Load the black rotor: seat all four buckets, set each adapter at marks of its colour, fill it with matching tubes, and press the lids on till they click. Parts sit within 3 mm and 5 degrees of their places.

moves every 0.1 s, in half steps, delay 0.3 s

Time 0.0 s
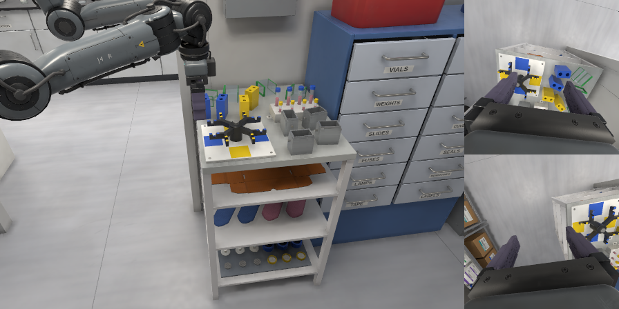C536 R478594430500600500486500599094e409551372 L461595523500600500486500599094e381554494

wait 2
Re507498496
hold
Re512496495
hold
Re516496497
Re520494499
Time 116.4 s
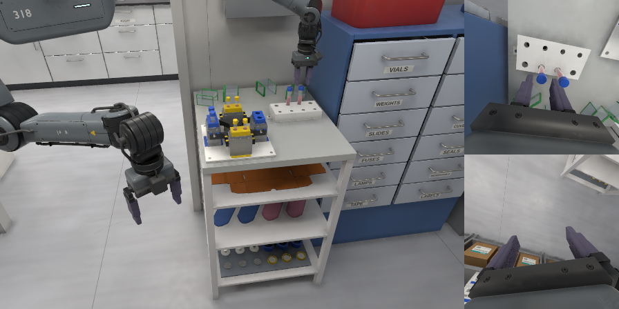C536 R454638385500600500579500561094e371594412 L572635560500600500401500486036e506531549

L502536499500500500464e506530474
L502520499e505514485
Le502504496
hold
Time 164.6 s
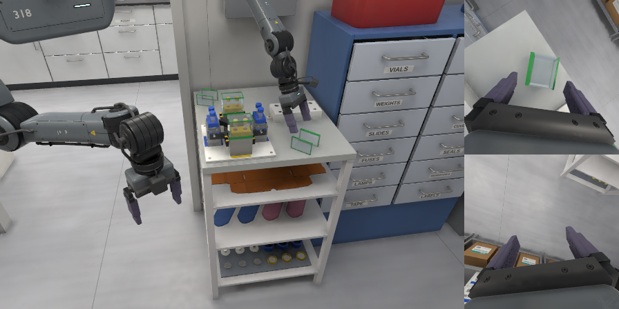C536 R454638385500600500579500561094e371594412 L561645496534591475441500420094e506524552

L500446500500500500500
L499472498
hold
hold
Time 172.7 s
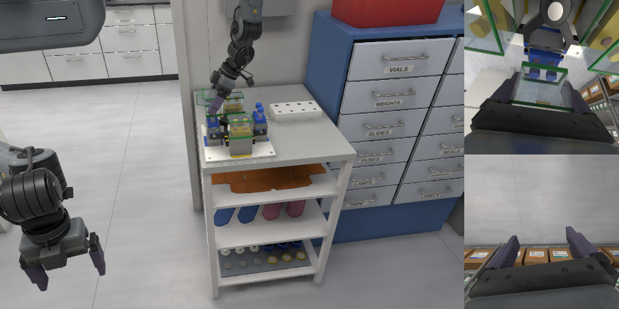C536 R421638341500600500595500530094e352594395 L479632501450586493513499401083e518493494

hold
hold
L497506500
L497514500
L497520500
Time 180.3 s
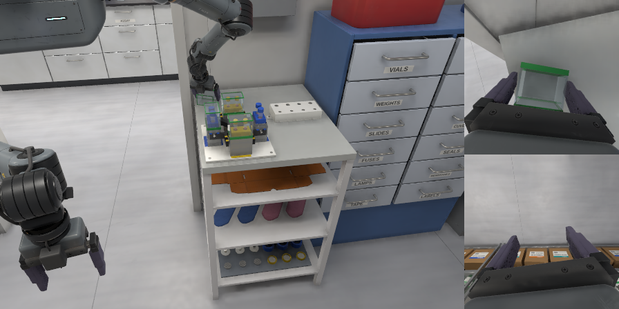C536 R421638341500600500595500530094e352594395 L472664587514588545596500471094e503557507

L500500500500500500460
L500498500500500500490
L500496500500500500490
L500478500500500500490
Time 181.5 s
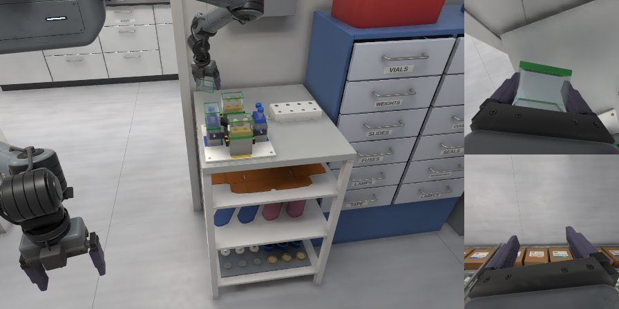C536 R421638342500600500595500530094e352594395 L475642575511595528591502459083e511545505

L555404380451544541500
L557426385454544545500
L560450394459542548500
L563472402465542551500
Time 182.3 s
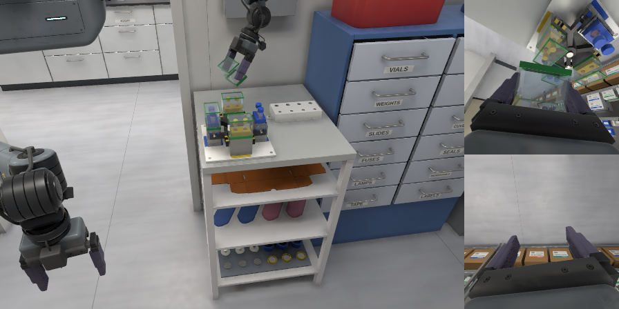C536 R421638341500600500595500530094e352594395 L500611524450582473547500412083e526508483

L530516474494516521500
L517516489498508510500
L511516491498506507500
L512516490496506508500
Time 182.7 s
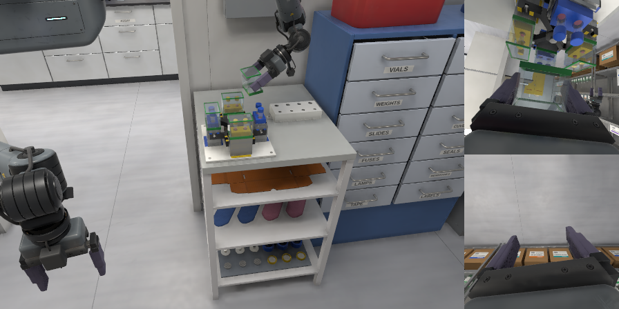C536 R421638341500600500595500530094e352594395 L514613511421559481524500403083e525514486

L515516490498506510500
L516514491499506508500
L516514494499506508500
L513518491498506507500
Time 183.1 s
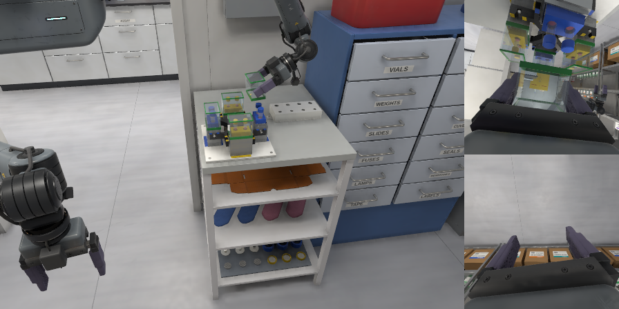C536 R421638341500600500595500530094e352594395 L517617509417553484519500402083e525518488

L512538492498504504500
L506560498500502503500
L502562499
L501550502
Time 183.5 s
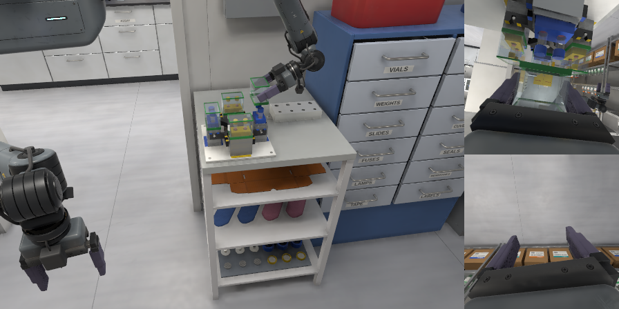C536 R421638341500600500595500530094e352594395 L520621507413548487515500401083e525522488

L501530504
hold
hold
hold
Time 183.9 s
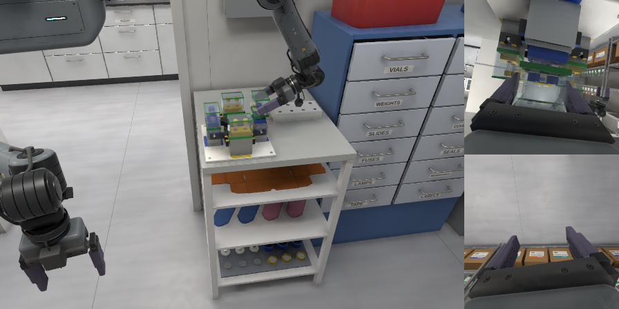C536 R421638341500600500595500530094e352594395 L520633506412547487514500401083e524532485

L499506498500502500500
L499512498
L499518498
L498522501
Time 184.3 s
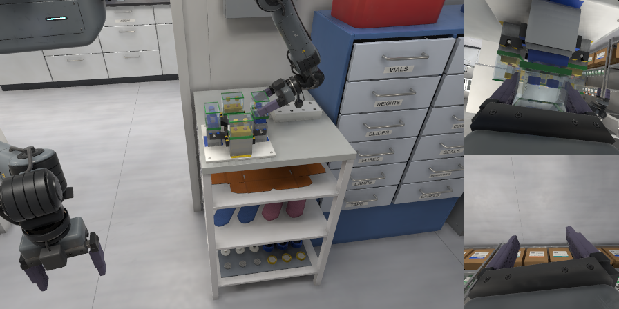C536 R421638341500600500595500530094e352594395 L520633507413547488514500401083e524534485

L498520501
L500516500
L500514500
L500512500
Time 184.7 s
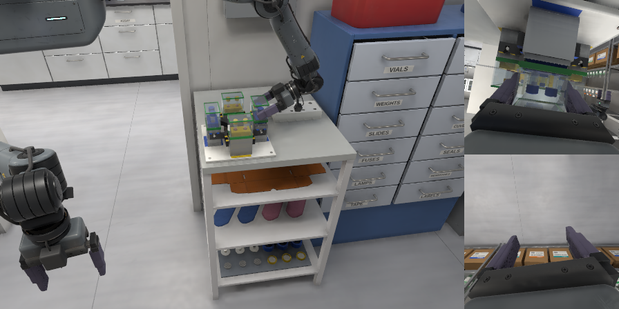C536 R421638341500600500595500530094e352594395 L520638506412547488513500401083e523538485

L500510500
L500510500
L499512498
L499514498
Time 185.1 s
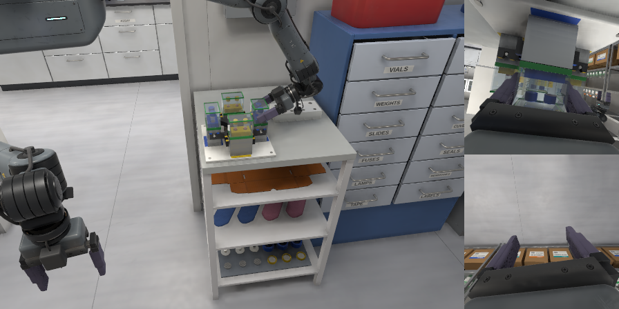C536 R421638341500600500595500530094e352594395 L520640506412547488513500401083e522542485

hold
hold
L497506500
L497502500
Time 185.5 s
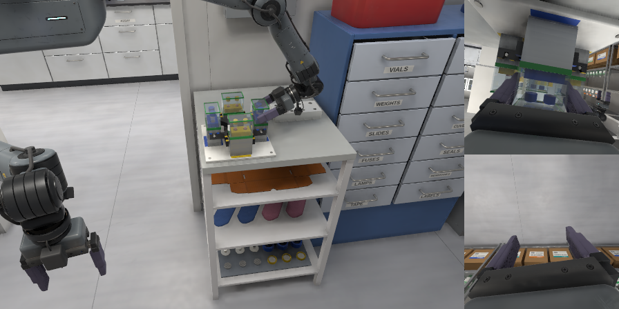C536 R421638341500600500595500530094e352594395 L521641506412546488513500401083e522543485

hold
L497500500
hold
hold
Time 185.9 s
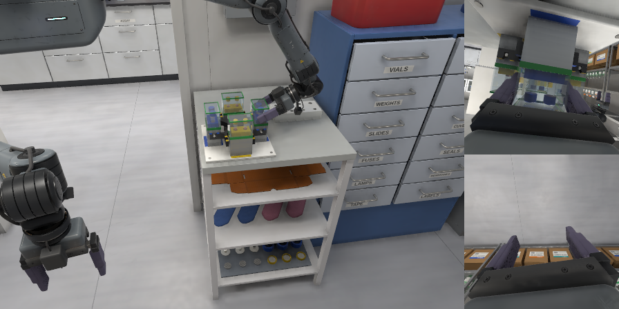C536 R421638342500600500595500530094e352594395 L520641506413547488513500401083e522542485

hold
hold
L497500500500500503511
hold
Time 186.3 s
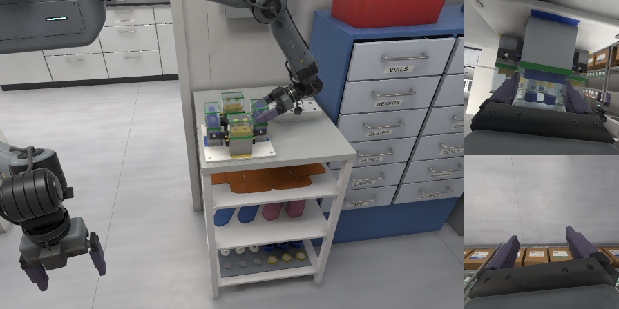C536 R421638341500600500595500530094e352594395 L520641506413548488513500401083e522542485

hold
hold
hold
L500500500
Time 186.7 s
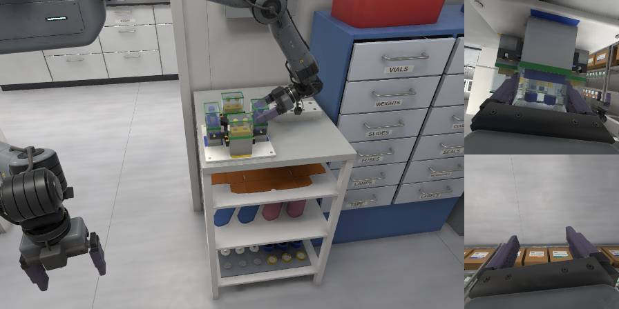C536 R421638341500600500595500530094e352594395 L520641506413547488513500401083e522542485

L503496500500500500500
L503480500
L502462499
L502446499
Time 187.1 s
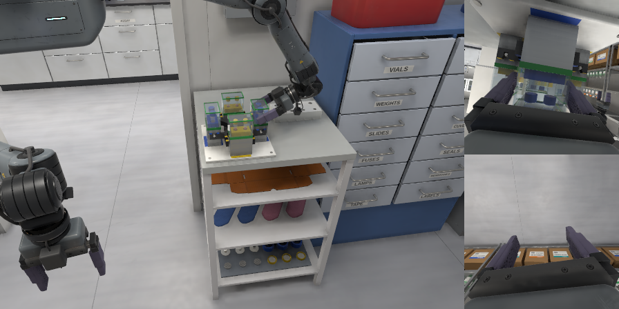C536 R421638341500600500595500530094e352594395 L520641506412547488513500401094e522542485

L502434499
L509430495
L517430486
L537436469
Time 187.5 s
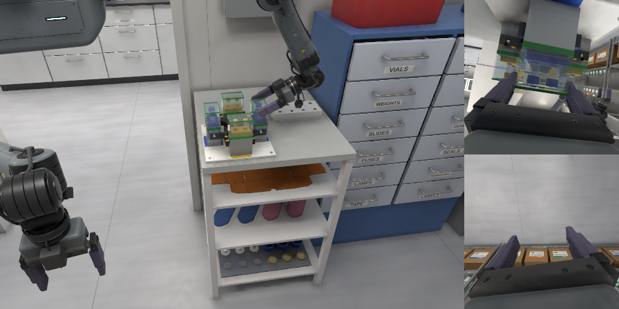C536 R421638341500600500595500530094e352594395 L520631506412547488513500401094e524533485

L561448451
L576454441
L577456440
L564462448
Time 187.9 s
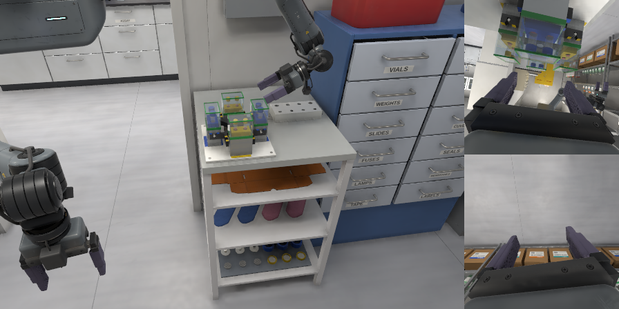C536 R421638342500600500595500530094e352594395 L527617502413547489513500401094e525523488

L543476464
L523488481
hold
hold
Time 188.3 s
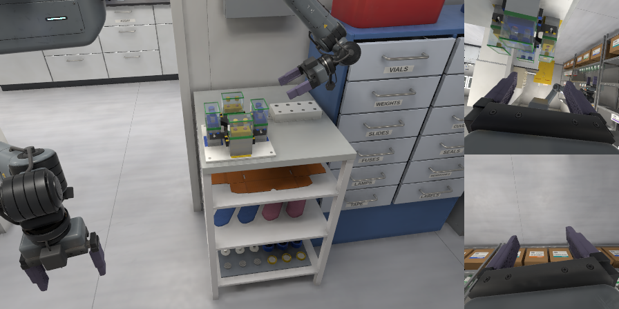C536 R421638341500600500595500530094e352594395 L542608490413547488513500401094e525523486

hold
L500500500
hold
hold
